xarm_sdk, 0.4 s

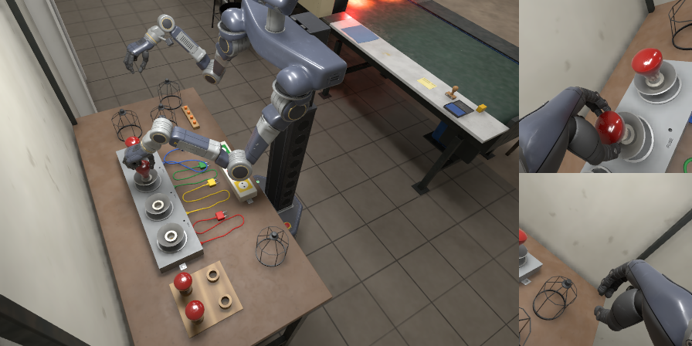R 451 -429 278, 34 5 -94, 93 14 34, 20, tips 15 29 124, 24 65 126, 7 64 125, -10 40 66, -21 39 59. L 576 1 152, 0 0 -100, -86 51 0, 51, tips 15 -13 124, 25 -79 125, 6 -80 125, -10 -43 56, -22 -42 51. Base. Camera 610 877 1117, -34 -52 -78, -88 48 6
right.set_servo_cartesian([451.4, -429.1, 277.9, 159.9, -0.1, 98.5])
right.set_gripper_position(180)
right.move_thumb(14.8, 29.2, 124.0)
right.move_index(23.8, 64.8, 125.9)
right.move_middle(6.5, 64.3, 125.3)
right.move_ring(-9.9, 40.4, 65.9)
right.move_little(-21.1, 39.1, 59.4)
left.set_servo_cartesian([575.5, 0.7, 151.9, 179.8, 0.0, -120.5])
left.set_gripper_position(450)
left.move_thumb(14.5, -13.4, 124.1)
left.move_index(24.5, -78.8, 125.3)
left.move_middle(5.7, -79.6, 125.0)
left.move_ring(-10.0, -42.5, 56.1)
left.move_little(-21.8, -42.2, 51.0)
base.move(0.0, 0.0, 0.0)

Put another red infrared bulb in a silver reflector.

right.set_servo_cartesian([451.7, -428.6, 277.9, 160.0, -0.1, 98.5])
right.set_gripper_position(184)
right.move_thumb(15.6, 29.2, 124.0)
right.move_index(23.8, 64.9, 125.9)
right.move_middle(6.5, 64.4, 125.3)
right.move_ring(-9.9, 40.4, 65.3)
right.move_little(-20.8, 39.1, 59.5)
left.set_servo_cartesian([576.4, 0.6, 151.0, 179.8, 0.0, -169.7])
left.set_gripper_position(320)
left.move_thumb(15.0, -31.3, 121.3)
left.move_index(23.7, -70.1, 124.3)
left.move_middle(5.6, -70.7, 123.1)
left.move_ring(-10.4, -42.0, 56.7)
left.move_little(-21.4, -42.3, 51.1)
